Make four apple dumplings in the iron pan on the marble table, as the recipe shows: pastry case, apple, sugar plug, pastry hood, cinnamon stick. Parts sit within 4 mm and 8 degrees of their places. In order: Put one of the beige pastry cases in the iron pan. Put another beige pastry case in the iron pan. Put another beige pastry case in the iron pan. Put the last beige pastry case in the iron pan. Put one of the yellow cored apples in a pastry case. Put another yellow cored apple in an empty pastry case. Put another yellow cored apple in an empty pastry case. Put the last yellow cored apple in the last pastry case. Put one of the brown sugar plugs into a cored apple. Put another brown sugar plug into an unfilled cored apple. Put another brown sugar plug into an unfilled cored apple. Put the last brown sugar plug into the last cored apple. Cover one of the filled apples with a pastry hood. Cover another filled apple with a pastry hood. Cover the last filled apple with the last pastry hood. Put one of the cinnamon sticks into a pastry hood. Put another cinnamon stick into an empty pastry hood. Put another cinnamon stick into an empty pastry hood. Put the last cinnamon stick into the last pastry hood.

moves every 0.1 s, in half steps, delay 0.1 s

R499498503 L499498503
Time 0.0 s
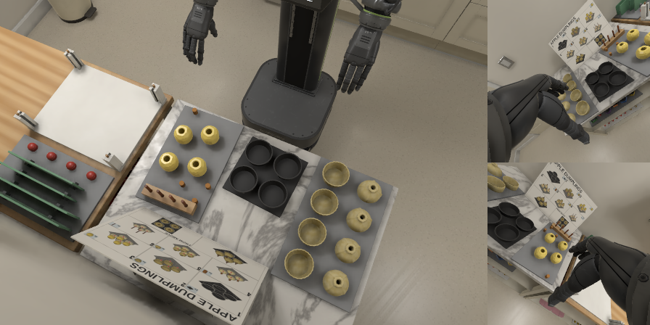C568 R465687408500600500457500410081t513490603i518589604m503590605r489590602l476588586e424636486 L553675376500600500542500591081t513510603i518411604m503410605r489410602l476412586e633634426

B503503500
B510511500
R502500499 B520522499
B529532498
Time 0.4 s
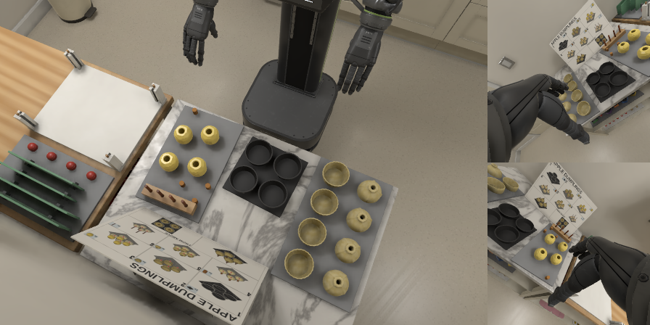C568 R466687405500600500457500410081t513490603i518589604m503590605r489590602l476588586e425636483 L553674374500600500543500590081t513510603i518411604m503410605r489410602l476412586e634634424

B536539498
B540544498
B542545498
B540543498
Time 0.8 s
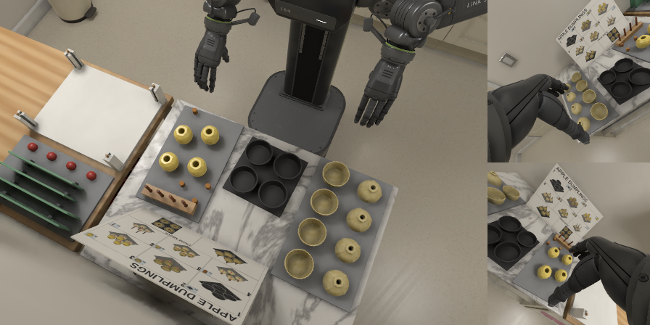C568 R475687383500600500457500410081t513490603i518589604m503590605r489590602l476588586e433636464 L562675351500600500543500590081t513510603i518411604m503410605r489410602l476412586e641634404

B535539499
B528531499
B520521499
L497496509 B510510499
